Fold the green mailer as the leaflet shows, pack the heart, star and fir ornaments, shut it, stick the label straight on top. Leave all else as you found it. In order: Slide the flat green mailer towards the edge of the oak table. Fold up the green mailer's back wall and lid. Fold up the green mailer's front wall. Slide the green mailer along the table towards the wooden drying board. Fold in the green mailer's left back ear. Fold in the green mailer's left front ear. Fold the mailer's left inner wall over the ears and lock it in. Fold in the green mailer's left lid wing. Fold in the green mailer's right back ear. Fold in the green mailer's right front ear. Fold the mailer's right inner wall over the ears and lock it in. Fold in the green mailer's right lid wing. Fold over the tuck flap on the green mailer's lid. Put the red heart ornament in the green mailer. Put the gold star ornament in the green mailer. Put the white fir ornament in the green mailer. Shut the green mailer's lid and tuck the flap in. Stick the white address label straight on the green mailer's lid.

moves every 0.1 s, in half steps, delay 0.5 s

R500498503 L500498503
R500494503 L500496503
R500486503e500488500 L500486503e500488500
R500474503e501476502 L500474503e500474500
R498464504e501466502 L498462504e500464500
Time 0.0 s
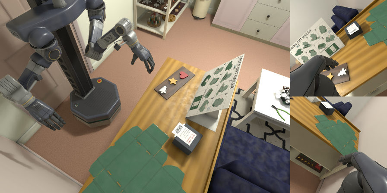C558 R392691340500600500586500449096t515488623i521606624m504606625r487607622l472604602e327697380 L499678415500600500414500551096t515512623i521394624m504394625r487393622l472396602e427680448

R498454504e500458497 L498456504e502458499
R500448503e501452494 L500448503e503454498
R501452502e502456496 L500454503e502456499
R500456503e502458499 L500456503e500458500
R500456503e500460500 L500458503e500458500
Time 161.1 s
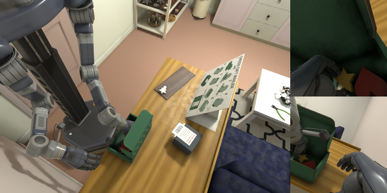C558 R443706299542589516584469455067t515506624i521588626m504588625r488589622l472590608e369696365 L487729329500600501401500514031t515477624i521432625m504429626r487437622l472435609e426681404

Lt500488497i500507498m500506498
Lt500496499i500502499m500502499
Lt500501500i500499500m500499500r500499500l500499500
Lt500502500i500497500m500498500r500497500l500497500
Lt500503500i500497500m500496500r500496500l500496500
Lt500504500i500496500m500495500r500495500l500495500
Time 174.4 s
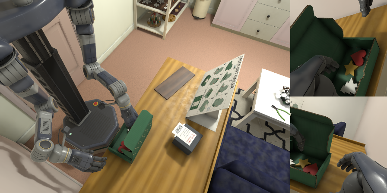C558 R449706298538588529584479450067t515506624i521588626m504588625r488589622l472590608e375696359 L483710340506600505452498588083t515502624i521403626m504405625r488404622l472405607e427688416

R524502498515502503500 L484428495484476488500
R524502498515502503500 L498418480486478487500
R523502501516500505500 L508416473489480488500
R523502501516500505500 L521420463490482490500
R524502502515502503500 L536432457490482490500e495466430
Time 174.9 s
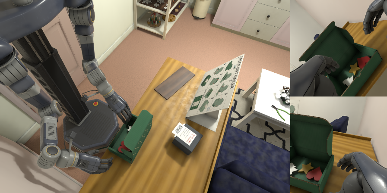C558 R456707298534584542585491448067t515506624i521588626m504588625r488589622l472590608e382695353 L471697347515598492431516570083t515502624i521404625m504405625r488404622l473407608e421693430

R523506508513502502500 L553454452491486491500e503466436
R521510513508500502500 L566476447493492495500e515468446
R517512518504500503500 L574502447494494497500
R511512519 L568524450
R505510518500500500500 L553532463
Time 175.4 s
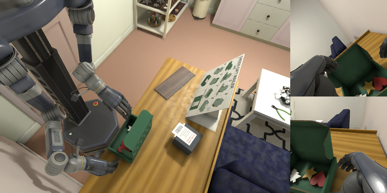C558 R463707298532577555585503447067t515506624i521588626m504588625r488589622l472590608e389694347 L474675339528595485421532552083t515502624i521404625m504405625r488404622l473407608e419689417

R505506513 L536528478
L516518491
R498500505
L499500503
hold
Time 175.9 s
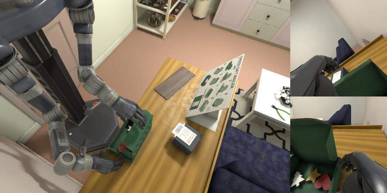C558 R467711302531574559584508447067t515506624i521588626m504588625r488589622l472590608e390694347 L492673324533593483419537545083t515502624i521404625m504405625r488404622l473407608e423680403

hold
hold
L500500504
hold
L500498504
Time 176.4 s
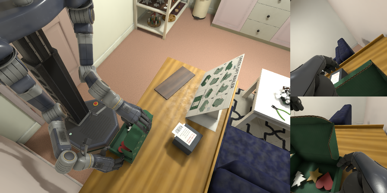C558 R468711303531574559585507447067t515506624i521588626m504588625r488589622l472590608e389694348 L495676322533593482419537545083t515502624i521404625m504405625r488404622l473407608e425680402

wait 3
R500502504 L505516502501498502500
R501506506 L511536499503498505500
R504510507 L502552503505500509500
R503514505 L485554511503500510500
R500516504 L462534522505500513500
R497522506i499501500 L444510531510500517500
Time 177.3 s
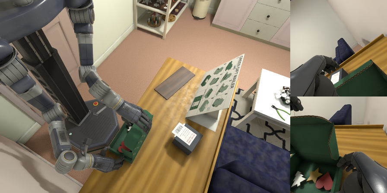C558 R468711303531574559584507447067t515506624i521588626m504588625r488589622l472590608e389694348 L495677322533593482419537545083t515502624i521404625m504405625r488404622l473407608e425680402

L441506533514500524500l500497499
R498520505i497502500 L446510530517500530500l500497499
Rt497500500 L456518524519500533500l499496498e487482477
Rt496500500i496502500 L465526520519500533500l500498499
Rt495501500 L477532513516500528500i500502501
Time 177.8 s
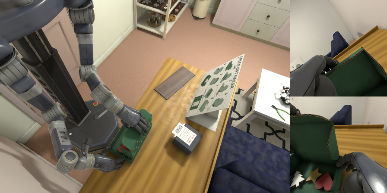C558 R469714303532574559584506447067t516505624i523587625m504588625r488589622l472590608e389694348 L490688325524596487415527546083t515502624i521404625m504405625r488404622l473406607e424682405

Ri495503500 L489534509511500524500l500499500
Rt494501500 L496522505506500515500
Ri494503500 L501510502503500505500
Rt494501500 Li501501500
Rt494502500i494504499
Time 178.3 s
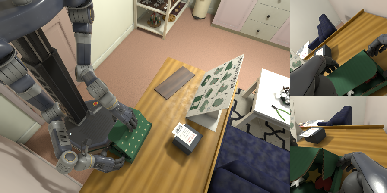C558 R469714303533574559585505447067t518505624i523587625m504588625r488589622l472590608e389694348 L477693332496600502412496547084t515502624i521403625m504403625r488404622l473404607e421679402

R498518505t496505500i497498500m500496500r500496500l500493501
R499504503t498512500i499489500m500488500r500488500l500492501 Lm500501500
R502486495501498506500t499512500i499488500r500488500
R517476477497494511500t500511500m500495500r500495500l500495500 Li500499500
R533472456493490516500t500503500i500496500m500497500r500497500l500495500
R548480450491484521500t500498500m500499500
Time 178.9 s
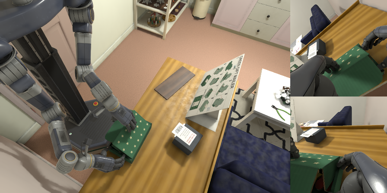C558 R469713303533574559585505447067t516505624i522587626m504588625r488589622l472590608e389694348 L475696333488599506413486547083t515502624i521405626m504404625r488404622l473403606e421678401

R560492452490480526500t500504499i500496499m500497499
R576504464487480530500t500502500i501500500m500499500
R586510477486482528500t500506500i500498500m500498500
R581512494489484522500t500499500i500502500m499500500 Li499500499m501500500
R573512503491488517500t500499500i500501500
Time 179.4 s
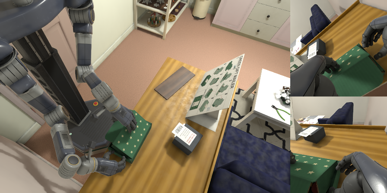C558 R472710298524577559586511451044t515517625i521575625m504577626r488578622l472580609e396691341 L476697333488599507413486547083t515502624i521404626m504404625r488404622l473403606e421678401

R567514513492490514500m500501500
R559520540493494508500 Lm500501501
R553528574496498505500
R545530592 Li500500501
R537524594
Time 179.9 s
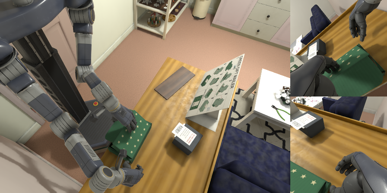C558 R492711288493584553589529465038t515521624i521573625m504574625r488576622l472578609e417671323 L476697333488599506413487547083t515502624i521404625m504404625r488404622l473403606e421678401

R525518578
R516510557
R507504533 Li501501500m500502500
hold
hold
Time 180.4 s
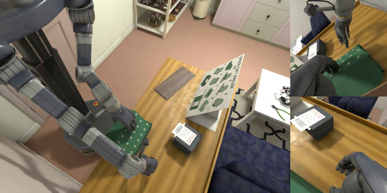C558 R507718301483586548588536469041t515519624i521575625m504575625r488576622l472578609e427662325 L476696333488599506413487547084t515502624i520404625m504404626r488404622l473403606e421678401

R499498503
hold
R494498506507500496500 L498500505491500505500
R489498509512500493500 L500500509480500509500m499501500
R487500510514500492500 L501498511473500513500
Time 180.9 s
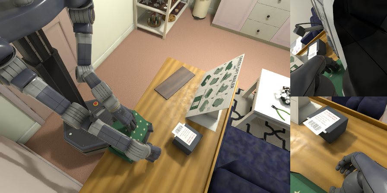C558 R512721314483586548588535468041t515519624i521575625m504575625r488576622l472578609e427666332 L476697333488599506413487547083t515502624i521404625m504404626r488404622l473403606e421678401

R487500510516500491500 L503500510471500514500
R492498507510500494500 L507508505477498508500
L513518499482494501500m500501500
L515526494484494493500
L515530494488496486500
L517530493492498486500
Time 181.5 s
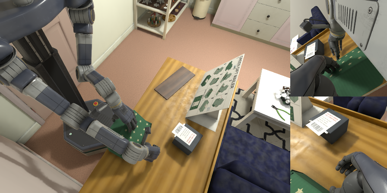C558 R510721316487583555590534471041t515519624i521575625m504575625r488576622l472578609e426668332 L476696334483598494414488549083t515502624i521404625m504404625r488404622l473403606e421681404

Rt500499500 L517528490494498490500t501497501
L520526491496498493500t501496501
L518522492497500495500t501495501
L511514496t501494501
Rt500498500 Lm501499500
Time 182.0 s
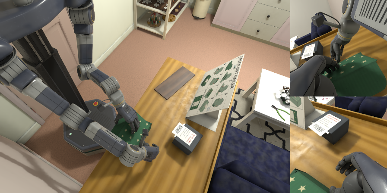C558 R510721316489580559590533473041t515519624i521575625m504575625r488576622l472578609e425669332 L479701332485596476412498548085t514505624i521404625m504404625r488404622l473403606e420686412

Lt500493501
L500500500
Lt500493501
Rt500497501 Lm499500500
hold
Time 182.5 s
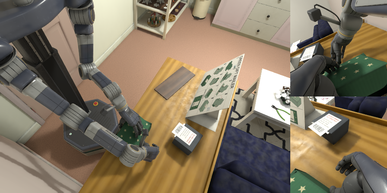C558 R510721316489580559590533473040t515519624i521575625m504575625r488576622l472578609e425669332 L484707330491596473412505547085t515505624i521404625m504405625r488404622l473403606e421687415

Lt500494501
Rt500496500 L501500502t500493501
L499506503498498492500
L497512502494498485500t501494501r499500499
L492514502490498483500
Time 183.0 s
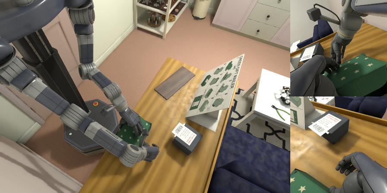C558 R510721316489580559590533473040t515520624i521575625m504575625r488576622l472578609e425669332 L484707330491596473412505547084t515503624i521404625m504404625r488404622l473403606e421687415

Rt500496500 L490514503491500484500
L490516503496500493500
Rt500495500 L489516504502500503500r501500501
L485516506505500509500t501496500
Rt501495501 L482516508506500510500m500504501
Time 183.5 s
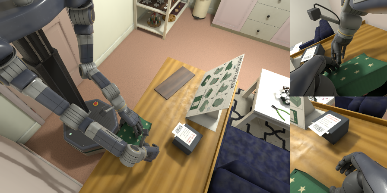C558 R510721316489580559590533473041t515519624i521575625m504575625r488576622l472578609e425669332 L484708330496596471412510546082t515502625i521404625m504404625r488404622l473403606e420689418

L483516507t501497500m500507501r500505501
L490514506504500507500i499500500m500509501r500507501
Lm500511501r500508502
Rt501499500 Li499501500m499512502r499509502
Rt501500500 Lm499513502r499510502
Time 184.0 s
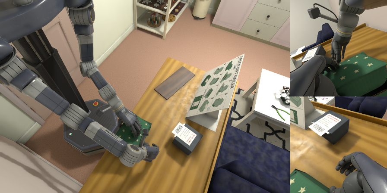C558 R510721316488580559590533473041t515519624i521575625m504575625r488576622l472578609e425669332 L482711331501595469413516546085t515501625i522404625m504399624r488400621l473403606e419691423

Rt500501500 L494514501508500514500m499514501r499511501
Rt500502499 L494516501510498522500t499495501m499515501r499511501
Rt499503499 L495518503511498524500m499515501r499511501e499484462
L493522504514498524500m499516501r499512501
L493526504514500524500t500494501m499509501r500510501
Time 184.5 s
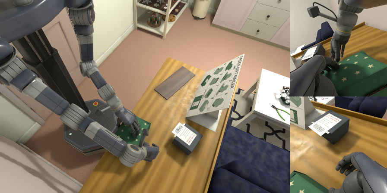C558 R510721316489580559590533473044t515515625i521575625m504575625r488576622l472578609e425669332 L481711331500595469412515546087t516503624i521404625m505398624r488399621l473403606e419691424

L493528504511500524500t501491502i500503501m500505501r500509501l500503502
L493530504509500520500t501486502i500506501m500504501r500507501
Lt501501500i501499500r499499501l500499500
Lt500505499
Li500496499m499501500
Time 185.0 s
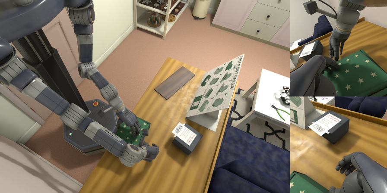C558 R510721316489580559590533473042t515518624i521575625m504575625r488576622l472578609e425669332 L480711331491596474411504545088t514505624i521404625m504400625r488400621l473403606e419689417

R501498497t500502500i500497500m500497500r500497500l500497500 Lr499499501
R506494485500498500500t500511500i500488500m500488500r500488500l500488500 L498524501r499499501
R509486472500496500500i500488500m500488500r500488500 L504522500m499502501r498499501
R500468454500496500500t500510500i500488500m500488500r500488500l501488500 L510520497m498501501
R486452442500496500500t500509500i500494500m500495500r500495500l501494500 L510518497r498497501
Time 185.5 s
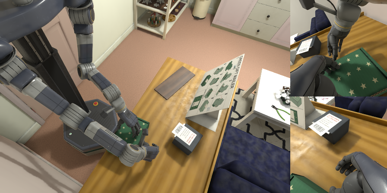C558 R509721317489580559590533473042t515518624i521575625m504575625r488576622l472578609e425669332 L480712331484596477411496545080t515500625i521405626m505403625r488404621l473404607e420687414

R471442448494492497500t500508500i500494500m500495500r500495500l500494500 L506508499
R460440465488486491500t500500499i500498500m500499500r500496500 L504494500m499497500r498493501
R455448489482480489500t501505498i500494498m500496499 L503482501r498492501
R457454508479478487500t500499500i500499500m500499500 L500468504m501499500r499495500
R457460522479476487500t500506499i500497499m500498499 L504460523496502493500r501500499
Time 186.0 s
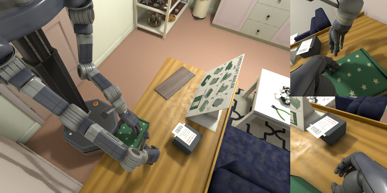C558 R510717310487580558591533475019t515529624i521562626m504563625r488563622l472565609e427663327 L481711330484596478411496545081t515502625i521404625m504407625r488408621l473403606e421686413

R458464523479476487500t501510497i499495498m500498499 L509460541495506482500r501503499
R460466522479476487500t501515495i499492497m500497498 L511460553494510476500
R461466520479476487500t500496502i500503501m500500501 L516458557491510475500
R461466520479476487500t500495502i500502501m500501501 L514466549493508479500
R461468520479476487500t500494502i500503501 L511476535494506485500r501500500
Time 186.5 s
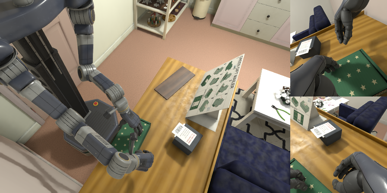C558 R500703302487588546596522484005t515536623i521555625m504558625r488558622l472560609e422670327 L483708330481596479411492545083t515502625i521404625m503404625r486400623l473403606e422685409

R461470517481478486500t500498501 L505486520498502492500
R467474514484482488500
R480484509490488494500 L498500501500500500500
hold
hold
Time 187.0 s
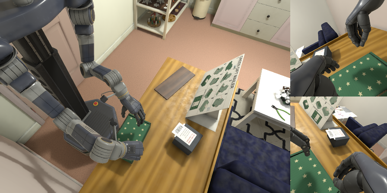C558 R489693306492597523600507504001t515539623i521555625m504557625r488557622l472559609e414679331 L487697342499596474415513552083t515502625i521404625m504404626r487403622l473403606e421691421

hold
hold
L503498501499500498500
L516496500497496495500
L533492498494492490500
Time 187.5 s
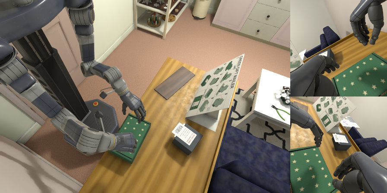C558 R483688309498599510599500517004t515537624i521556625m504557625r488557622l472559609e409682333 L488696345502596472416516552083t515502625i521404625m504404626r488403621l473403606e421691423

L551488497491488484500e515500498
L569482496488486479500e523500501
L581478498485484474500e527500503
L590472500482484469500e531502506
L594468500482486464500e534502508
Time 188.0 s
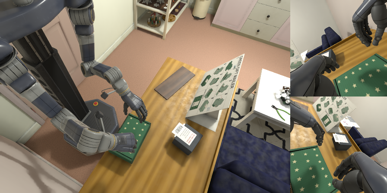C558 R483688309498599510599500517004t515537624i521556625m504557625r488557622l472559609e409682333 L491695344505596471416519550083t515502625i521404625m504404626r488403621l473403606e422691423

L593466503481490462500e536502512
L588466506482496460500e537502516
L579468506484500459500e537502521
L566474507484506459500e536500523
L551484506486512462500e533500525
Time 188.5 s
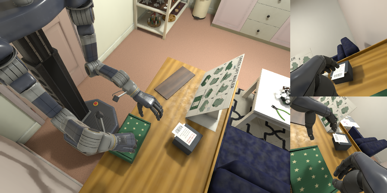C558 R483689309498599510599500517004t515537624i521556625m504557625r488557622l472559609e409682333 L513689343531587462418545535083t515502625i521404625m504404626r488403621l473403606e428692424

L537496505491518468500e531500526
L524508505496522472500e528500526
L511518508496526477500
L500528509499528482500
L494532510500526488500
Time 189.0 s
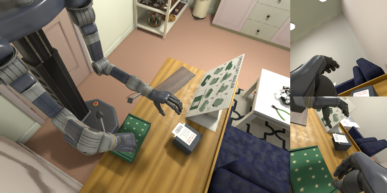C558 R483688309498599510599500517004t515537624i521556625m504557625r488557622l472559609e409682333 L537680343560563450441576525083t515502625i521404625m504404626r488403621l473403606e438692428

L490536510503524494500
L488534511503520496500
L488528511502516499500
L491520508503512501500
L494510506
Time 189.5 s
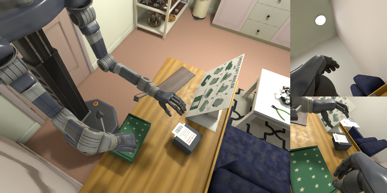C558 R483688309498599510599500517004t515537624i521556625m504557625r488557622l472559609e409682333 L541685344558548434466588533083t515502625i521404625m504404626r488403621l473403606e445692436

hold
hold
hold
hold
hold
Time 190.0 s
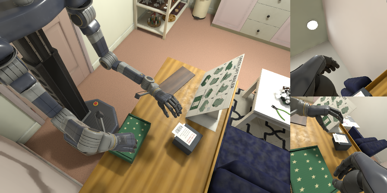C558 R483688309498599510599500517004t515537624i521556625m504557625r488557622l472559609e409682333 L538693346548549427473587540083t515502625i521404625m504404626r488403621l473403606e447692441

L497496499
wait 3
R498502501 L498500501
R498512501e497514495 L498512501e502512495
R497528502e497530495 L498528501e503530496
R498540501e499540498 L498540501e503540498
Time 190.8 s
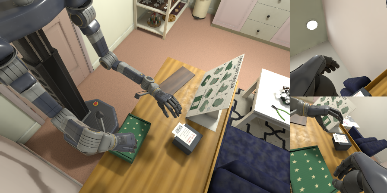C558 R483688309498599510599500517004t515537624i521556625m504557625r488557622l472559609e409682333 L538693346548549427473587540083t515502625i521404625m504404626r488403621l473403606e447692441

R498540501e500540500 L499542503e503540498
R498534501e502538499 L498536501e503538498
R498520501e503526498 L498522501e503528498
Le503510498
hold
hold
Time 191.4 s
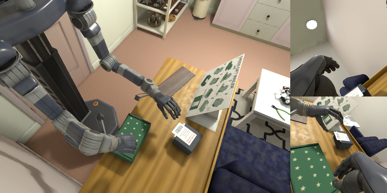C558 R483695309498599510599500517004t515537624i521556625m504557625r488557622l472559609e409688333 L538699346548549427473587540083t515502625i521404625m504404626r488403621l473403606e447698441

hold
hold
R498500501 L500504500t500493500i500509500m500507500r500508500l500504502
L502508499499500498500t500489500i500513500m500512500r500512500l500508503
L503514498t500489500i500513500m500512500r500512500l500508503
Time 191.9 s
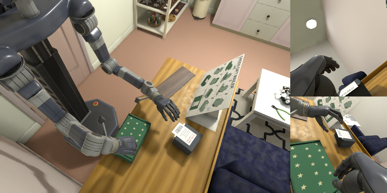C558 R483699309498599510599500517004t515537624i521556625m504557625r488557622l472559609e409693332 L538704346548549427473587540083t515502625i521404625m504404626r488403621l473403606e447704441

L505520497496502497500t500489500i500512500m500512500r500512500l500510502
L510524497t500490500i500512500m500512500r500512500l500513500
L512526493496500497500t500490500i500512500m500512500r500512500l500511500
L513522490495500496500t500491500i500512500m500513500r500512500l500510499
L514518488495500496500t500490500i500505500m500506500r500505500l500511500
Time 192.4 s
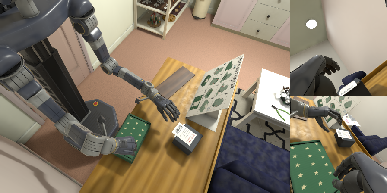C558 R483700309498599510599500517004t515537624i521556625m504557625r488557622l472559609e409693332 L538706345549548427473588540066t515494625i521414625m504413626r488412621l473409608e447703440

L515514487496500497500t500490500i500504500m500506500r500505500l500505500
L514508488497500499500t500497499i500503499m500502499r500503500l500505500
L512502489497500499500t500498500i500502500m500502500
L510500490t500496499i500502500m500502499
L510500490499500498500t501489498i500504499m500503499
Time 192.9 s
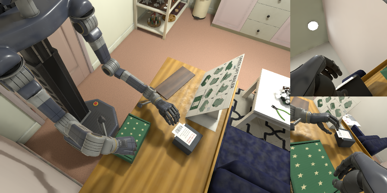C558 R483700309498599510599500517004t515537624i521556625m504557625r488557622l472559609e409693333 L542712343549544425476590537032t515479625i521433625m504431626r488431622l473426609e450702436

L511500491t500498500i500501500m500501500
L509500492t500502501i500498501m500499501
L506498494
L503498496m500499500
L500498500
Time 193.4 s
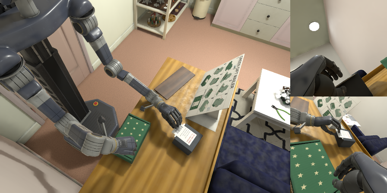C558 R483700309498599510599500517004t515537624i521556625m504557625r488557622l472559609e409693333 L546714339550541424477591535020t515471624i521436625m504435625r488434622l473433609e455698430

hold
hold
Lt500495500i500506500m500504500r500504500l500504500
Lt500494500i500507500m500505500r500505500l500505500
Lt500494500i500507499m500505500r500505500l500505500
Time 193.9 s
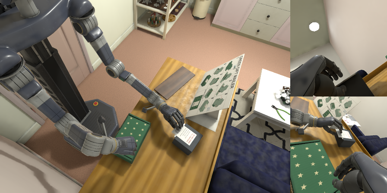C558 R483700309498599510599500517004t515537624i521556625m504557625r488557622l472559609e409693333 L548714337550541424478591534020t515471625i521435626m504435625r488434622l473433609e459696428

Lt500495500i500507499m500505500r500505500l500505500
Lt500495500i500506500m500505500r500505500l500505500
Lt500495500m500505500r500505500l500505500
Lt500495500i500504500m500505500r500505500l500505500
Lt500500499i500501500m500505500r500505500l500505500
Lt500493497i500505498m500501499r500507500l500507500
Lt501486495i500508497m500501498l500505500
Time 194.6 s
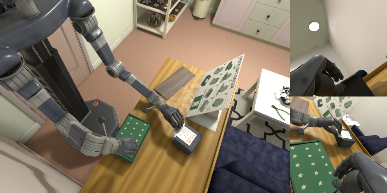C558 R483700309498599510599500517004t515537624i521556625m504557625r488557622l472559609e409693333 L548714337550541424478591534007t515464625i521443625m504441625r488440622l473439609e459696428

Lt502480493i499511496m500502498r500503499
Lt502482493r500504498
Lm500503499
Lt502484494i499512495
Lr501505498
